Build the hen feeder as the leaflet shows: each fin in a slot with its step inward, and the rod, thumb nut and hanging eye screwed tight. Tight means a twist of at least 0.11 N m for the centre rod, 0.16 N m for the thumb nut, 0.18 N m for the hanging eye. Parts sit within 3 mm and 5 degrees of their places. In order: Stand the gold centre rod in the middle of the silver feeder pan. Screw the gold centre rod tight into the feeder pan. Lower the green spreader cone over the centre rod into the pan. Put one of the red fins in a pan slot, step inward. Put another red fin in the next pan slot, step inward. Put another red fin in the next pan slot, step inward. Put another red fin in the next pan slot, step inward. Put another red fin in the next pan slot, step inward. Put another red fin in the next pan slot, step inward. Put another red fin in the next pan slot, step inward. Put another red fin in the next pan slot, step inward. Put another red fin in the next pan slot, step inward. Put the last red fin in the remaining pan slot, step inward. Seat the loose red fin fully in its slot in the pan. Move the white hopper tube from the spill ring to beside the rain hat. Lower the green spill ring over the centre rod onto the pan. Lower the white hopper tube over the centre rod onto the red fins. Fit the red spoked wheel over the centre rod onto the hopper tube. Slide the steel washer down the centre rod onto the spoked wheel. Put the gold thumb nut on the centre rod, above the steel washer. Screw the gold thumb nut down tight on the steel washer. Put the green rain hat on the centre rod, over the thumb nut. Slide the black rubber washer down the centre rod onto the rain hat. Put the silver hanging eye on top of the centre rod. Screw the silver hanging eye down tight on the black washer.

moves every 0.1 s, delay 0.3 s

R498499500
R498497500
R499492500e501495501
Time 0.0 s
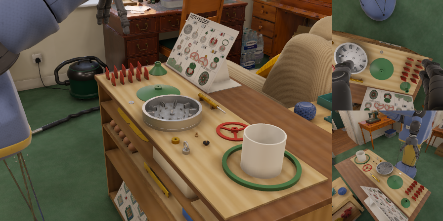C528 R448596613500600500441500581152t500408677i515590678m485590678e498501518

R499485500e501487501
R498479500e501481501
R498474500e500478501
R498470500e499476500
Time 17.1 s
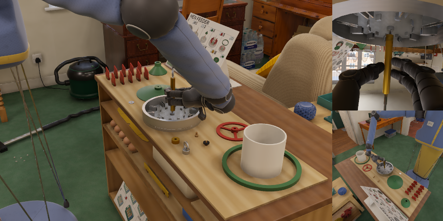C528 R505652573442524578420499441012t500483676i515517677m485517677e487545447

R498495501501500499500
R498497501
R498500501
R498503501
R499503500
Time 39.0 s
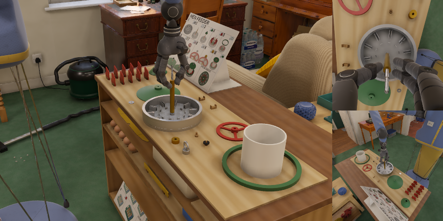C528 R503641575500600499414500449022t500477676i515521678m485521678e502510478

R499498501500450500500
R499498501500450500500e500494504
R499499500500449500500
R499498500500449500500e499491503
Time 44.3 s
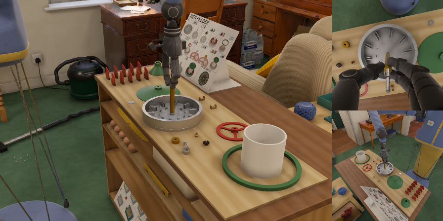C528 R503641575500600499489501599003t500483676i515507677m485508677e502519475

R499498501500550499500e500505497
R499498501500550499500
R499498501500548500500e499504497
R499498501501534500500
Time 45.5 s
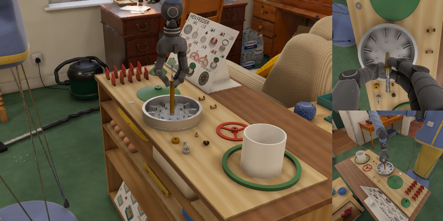C528 R503641575500600499596500529003t500483676i515507677m485508677e502523474

R499498501500490500500t500497500i500504500m500504500e500496500
R498499500500476500500t500495500i500512500m500510500
R499498500500461500500i500513501m500511501
R498500500499453500500t500499500i500509501m500508501e500497500
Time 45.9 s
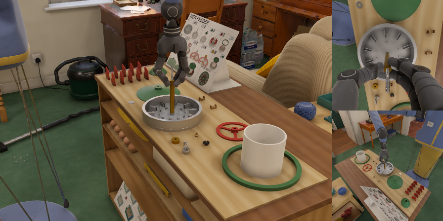C528 R503641575501600500594500533008t500479676i515509677m485510677e502519475

R498498501499452500500t500502500i500503501m500503501
R498498501500452500500e499494499
R498499500500452500500
R499498500500452500500e499495499
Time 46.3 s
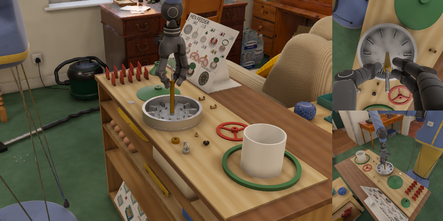C528 R503641575500600500567500574023t500475676i515521678m485520678e502518476

R499498500499452500500
R499498500499452500500e500494501
R499499501500451500500
R499498501500451500500e500494502
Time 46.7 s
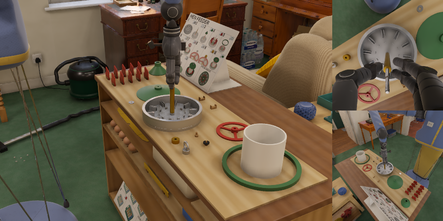C528 R503641575500600500503500600022t500477676i515521678m485521678e502515476

R498499500500452500500
R498498501500453500500
R498499500500452500500
R499498500500451500500
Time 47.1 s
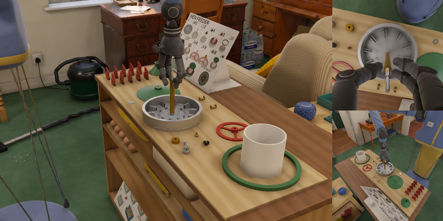C528 R503641575500600500437500578022t500477676i515521678m485521678e502512477

R499499500499450500500
R499499501499449500500
R498498501500449500500e500496503
R498498501500450500500
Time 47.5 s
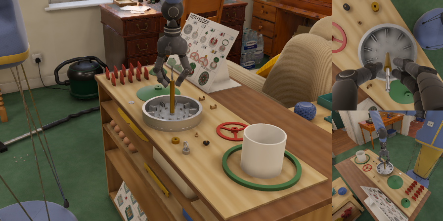C528 R503641575500600500402500518022t500477676i515521678m485521678e502511478

R499498501500450500500e499492500
R499499500500450500500
R499498500500450500500e499492500
R499498500500450500500
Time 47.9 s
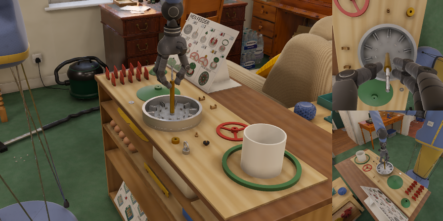C528 R503641575500600499415499447022t500477676i515521678m485521678e502508479

R499499501500449500500
R498499500500449500500e499493502
R498498500500450500500
R498498501500449500500
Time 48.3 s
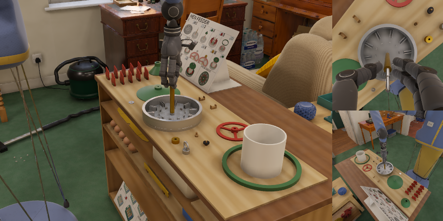C528 R503641575500600499464499407022t500477676i515521678m485521678e502505481

R498499500500450500500e500495503
R499499500500450500500
R499498501500450500500e499491503
R499499500500449500500
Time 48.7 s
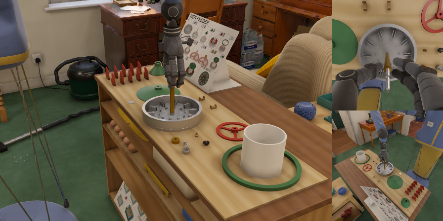C528 R503641575500600499545499411022t500477676i515521678m485521678e502502483

R499498501500451500500
R498498500500468500500
R499498501500488500500
hold
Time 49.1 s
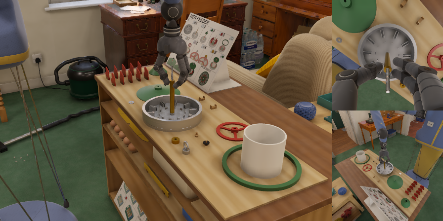C528 R503641575500600499593499464022t500477676i515521678m485521678e501498484

hold
Rt500502500i500496500m500497500
R498499500500501500500t500504500i500494500m500495500e501509496
R498499500500502500500m500495500e501513493
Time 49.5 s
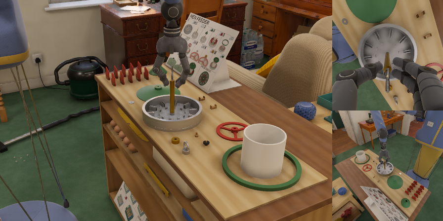C528 R503641575500600500600500492022t500477676i515521678m485521678e501497485

R499499500500502500500t500504501i500494500m500495500e501514494
R499499500500502500500t500499500i500494500m500495500e500509495
Rt500499500i500494500m500495500e500506497
R499499500500502499500i500494500m500495500
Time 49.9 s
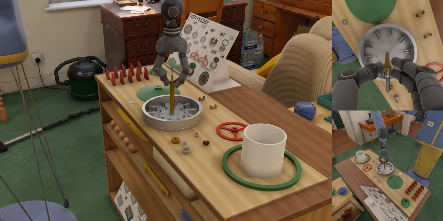C528 R503641575500600500600500490014t500480676i515516678m485517678e502499483

R499499500500503499500i500499500m500495500
R498499501500507500500t500501500i500498499m500499500
R498498501500513500500t500507497i500495497m500497498
R499499500500527500500t500511496i500491496m500494497
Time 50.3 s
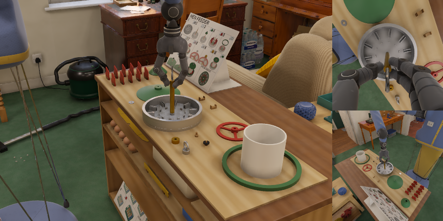C528 R503641575500600500599500488010t500479677i515511679m485512678e502501482

R499499500500540500500t500514494i500489495m500491495e500507497
R499498500500547500500t500514494i500488495m500491496
R499498501500549500500t500516494i500487495m500491496
R499498501500549500500t500518492i500486493m500489495e500508495
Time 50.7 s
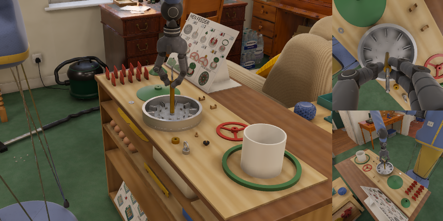C528 R503641575500600500594500466006t500481676i515509678m485509677e502503482

R499498500500549499500
R499498500500548499500i500486494
R499498500500549500500e500509495
R500498500500549500500
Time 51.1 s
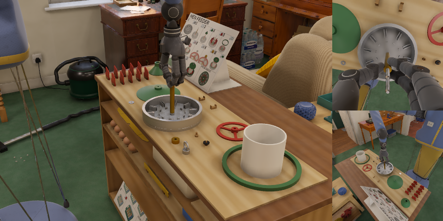C528 R503641575500600499558500418003t500482676i515508678m485507676e502506480

R500498500500549500500
R499498500500548500500e499508494
R499498500500548500500
R499498500500548499500
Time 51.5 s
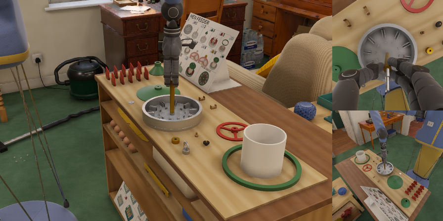C528 R503641575500600499490499401003t500482676i515508678m485507676e502509479

R499498500500547499500e500500499
R499498500500547500500
R499498500500548500500e500502499
R499498500500549500500
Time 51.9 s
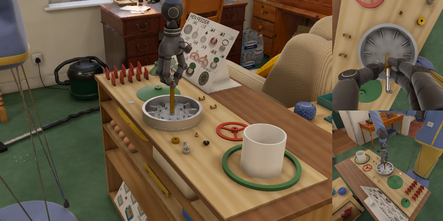C528 R503641575500600500422500438003t500482676i515508678m485507676e502512477

R499498500500549500500
R499498500500549500500e499507494
R499498500500549499500
R499498500500548499500
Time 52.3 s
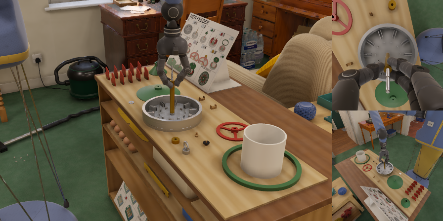C528 R503641575500600499400500503003t500482676i515508678m485507676e502513478

R499498500500548500500e499507495
R499498500500549500500
R499498500500549499500e500505498
R499498501500549499500
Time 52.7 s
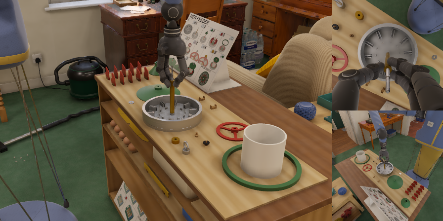C528 R503641575500600500426500567003t500482676i515508678m485507676e502516476

R499498501500548500500
R499498500500549500500e499506497
R499498500500549500500
R499498501500549499500
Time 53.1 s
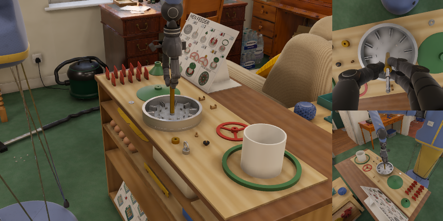C528 R503641575500600500488500599003t500483676i515508678m485507676e502518476

R499498501500548499500e500505497
R499498501500549500500
R499498501500548500500
R499498500500535500500
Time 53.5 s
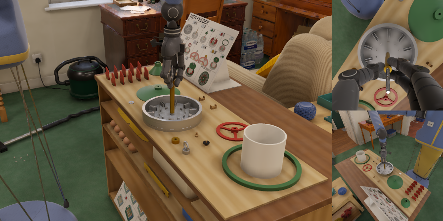C528 R503641575500600500556500583003t500482676i515508678m485507676e502521475

hold
R499498501500503500500
hold
hold
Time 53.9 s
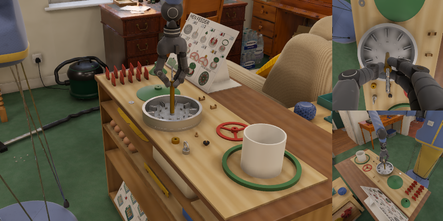C528 R503641575500600500594500533003t500482676i515508678m485507676e502523474

Rt500514494i500490495m500493496
Rt500506498i500501498m500503499e500493501
R499498501500498500500t500497500i500511500m500512501e500490501
R500498501500497499500t500495501i500513501m500513502e500490501
R500498500500495499500t500495501i500513501m500513502e500491502
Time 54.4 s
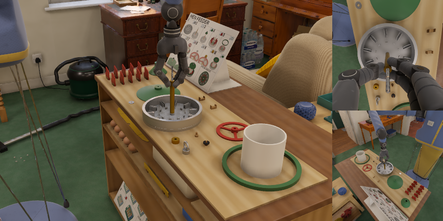C528 R503641575500600500595500530003t500482676i515508678m485507676e502524474

R499498501500493500500t500496501i500506501m500506501
R498499501500480500500t500499500i500501500m500502500
R498499500499463500500
R499498500499452500500t500501500m500499500e500496501
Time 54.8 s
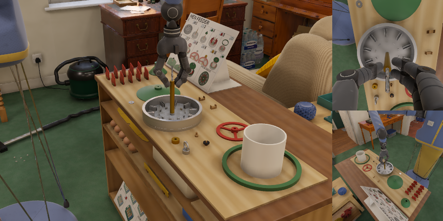C528 R503641575501600500594500533019t500478676i515520678m485520678e502519475

R499498500500450500500
R498498500500450500500e499494500
R498498500500450500500
R498499501500450500500e500494503
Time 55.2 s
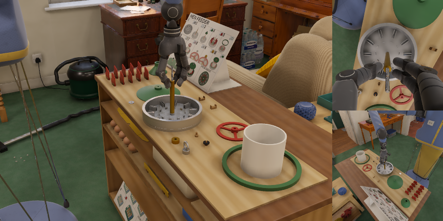C528 R503641575500600499569500572022t500477677i515521678m485522678e502517476

R498499500499450500500
R499498501499450500500
R499499501500450500500e499495500
R499498501500451500500
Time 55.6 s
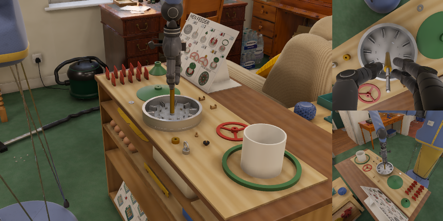C528 R503641575500600500503500600021t500477677i515521678m485521678e502514476

R498498500500451500500
R499498500500453500500
R499499500500453500500
R499498501500452500500
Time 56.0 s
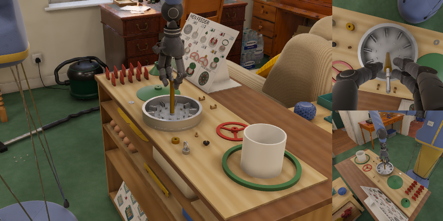C528 R503641575500600500436500577021t500477677i515521678m485521678e502512478

R498498501499451500500
R498499501499450500500e501495503
R498499501500450500500
R499499500500450500500e500493502
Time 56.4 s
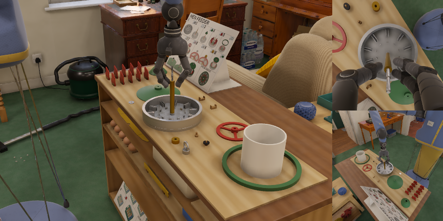C528 R503641575500600500402500517021t500477677i515521678m485521678e502511478

R499499499500450500500
R499498501500451500500
R498498501500450500500e499492501
R498498500500461500500
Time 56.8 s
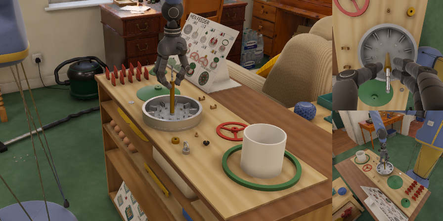C528 R503641575500600499416499447021t500477677i515521678m485521678e502508480

R499498500500481500500
hold
hold
hold
